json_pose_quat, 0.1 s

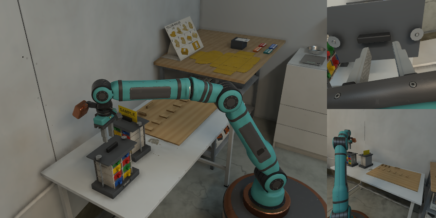R 835 317 272, 0 -1 -100, 24 97 -1, 37. Base. Camera 349 1400 1045, 18 -86 -48, -98 -20 -2
{"arm": {"position": [0.835, 0.317, 0.272], "rotation": [0.001, -0.119, -0.993, 0.003], "gripper": 0.037}, "base": [0.000, 0.000, 0.000]}

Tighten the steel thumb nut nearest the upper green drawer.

{"arm": {"position": [0.849, 0.353, 0.254], "rotation": [0.000, 0.155, -0.988, 0.000]}}
